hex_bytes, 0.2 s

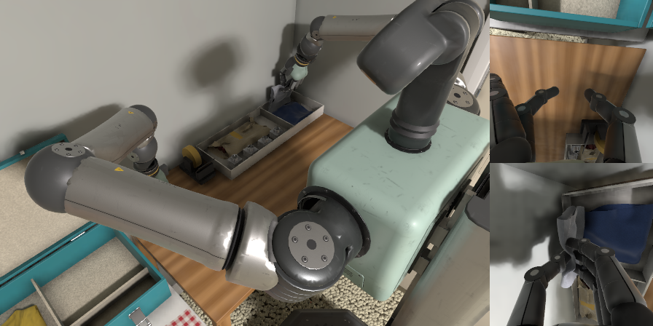R 144 761 1240, -31 90 32, 63 45 -63, 0, tips 0 -9 146, 23 2 146, 0 9 149, -23 2 146. L -265 767 630, -4 100 5, -71 -6 70, 39, tips 0 30 145, 23 -102 130, 0 -27 146, -23 -103 129. Base. Camera 886, -2 69 72, 100 3 0

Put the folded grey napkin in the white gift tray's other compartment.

7FF8558167B18037FFFFF800800800800800800800800800800800800800800800800800800B00800800800800800800800800800800800800800800800
